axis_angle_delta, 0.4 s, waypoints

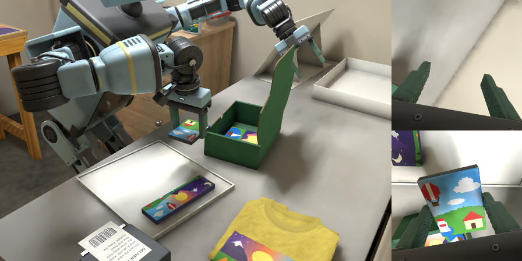R 484 -261 120, 2 14 -99, -100 7 -1, 70. L 694 179 193, 71 -17 -69, 71 19 68, 72. Base. Camera 859 -1009 591, -37 79 -49, 90 44 3

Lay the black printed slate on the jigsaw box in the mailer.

right position: 6.0 13.8 -0.3; rotation: 0.08 -0.04 1.00 3.7; gripper: 6.7
left position: 0.0 0.0 0.0; rotation: -0.81 -0.17 -0.56 0.1
base: 0.0 0.0 0.0
